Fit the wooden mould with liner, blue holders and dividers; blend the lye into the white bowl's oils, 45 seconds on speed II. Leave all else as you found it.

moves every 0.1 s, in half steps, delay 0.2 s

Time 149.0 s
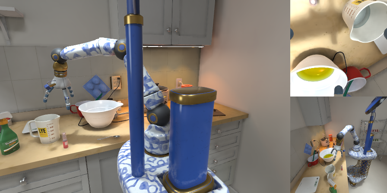C515 R380557460481596519432473568142t500418646i571541647m429541646e471491438

B500508500
B500504500
hold
hold
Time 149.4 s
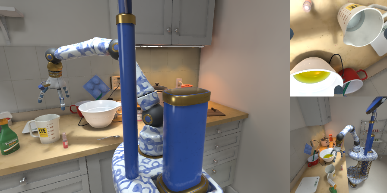C515 R376557459481596519432473568142t500418646i571541647m429541646e468491437

hold
hold
R485500493501512504500
R470498487501522506500
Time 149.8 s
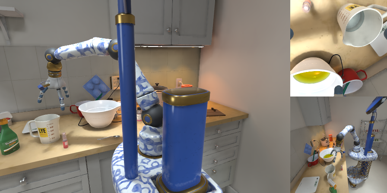C515 R376557459481596519432473568142t500418646i571541647m429541646e468491437

R457500482501530506500
R451500483503536507500
R451498483505538503500
R451496483506536499500
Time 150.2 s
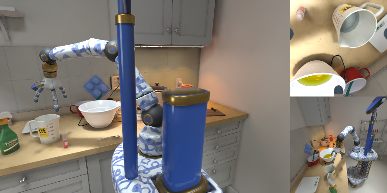C515 R369557456481595523446470579142t500418646i571541647m429541646e460495434

R454504487506532499500
R461514493506526499500
R474534504504518499500
R482552514502510500500
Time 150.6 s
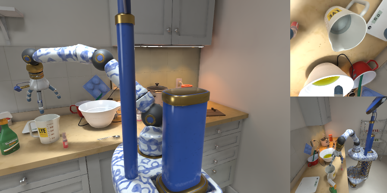C515 R359558453488594531468467589142t500418646i571541647m429541646e446506430

R490552518
R496538516
R498520508
R500506502
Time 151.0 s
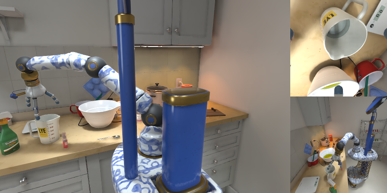C515 R355567456491594533473466590142t500418646i571541647m429541646e442510431

hold
hold
hold
R495510511
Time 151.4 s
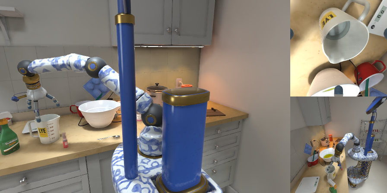C515 R355569457490594533473466590142t500418646i571541647m429541646e442510431

R493520521500502500500
R489526528
R489530528
R493532523502500500500
